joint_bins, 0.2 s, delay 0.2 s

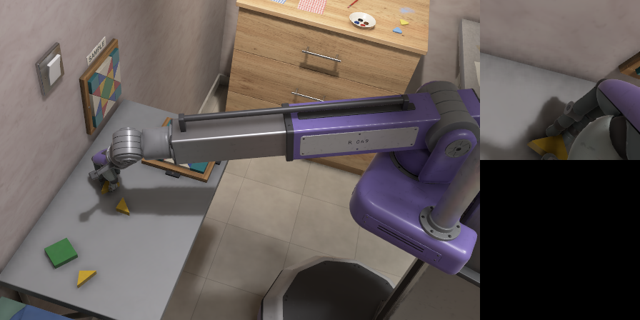R joints -36 80 230 -27 -63 62, 707 397 22, -10 3 -99, 95 -30 -11, 16, tips 15 32 121, 24 62 123, 6 63 123, -8 29 70, -16 30 60. Torso joints 699. Base. Camera 68 1003 1071, 29 -62 -73, -84 -53 12

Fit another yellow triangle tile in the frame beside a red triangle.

133 130 110 128 127 128 2 128 128 128 128 128 128 128 128 128 128 128 127 128 128 127 128 128 128 128
